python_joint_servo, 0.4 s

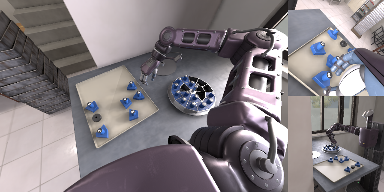R joints 104 59 -108 106 129 -66 -69, 416 -162 141, 0 -1 -100, -25 97 -1, 30, tips 13 17 105, 20 60 105, 6 61 105, -8 33 55, -18 33 50. Torso joints 624. Base. Head -20 57. Camera 116 -27 512, 51 -18 -84, -34 -94 0
arm.servo_j([1.817, 1.031, -1.884, 1.843, 2.260, -1.156, -1.203])
arm.gripper.move(0.030)
arm.move_thumb(0.013, 0.017, 0.105)
arm.move_index(0.020, 0.060, 0.105)
arm.move_middle(0.006, 0.061, 0.105)
arm.move_ring(-0.008, 0.033, 0.055)
arm.move_little(-0.018, 0.033, 0.050)
torso.move(0.624)
base.move(0.000, 0.000, 0.000)
head.move(-0.350, 1.002)

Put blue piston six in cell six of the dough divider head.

arm.servo_j([1.678, 0.812, -1.886, 1.739, 2.263, -1.129, -1.388])
arm.gripper.move(0.031)
arm.move_little(-0.017, 0.033, 0.049)
